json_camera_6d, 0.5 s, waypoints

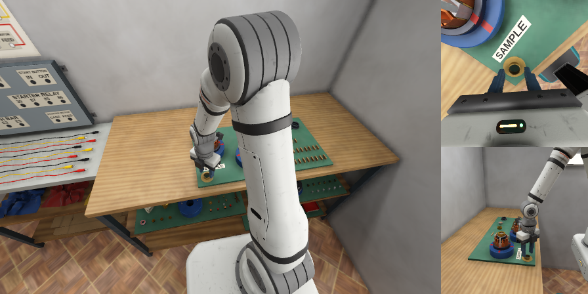R -57 104 755, 0 68 74, 84 40 -37, 41. Base. Camera 680, 0 -67 -74
{"arm": {"position": [-0.057, 0.104, 0.755], "rotation": [0.548, -0.618, 0.564, 0.836, 0.402, -0.372], "gripper": 0.041}, "base": [0.000, 0.000, 0.000]}

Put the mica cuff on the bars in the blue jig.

{"arm": {"position": [-0.057, 0.116, 0.770], "rotation": [0.548, -0.618, 0.563, 0.836, 0.403, -0.372], "gripper": 0.041}, "base": [0.000, 0.000, 0.000]}
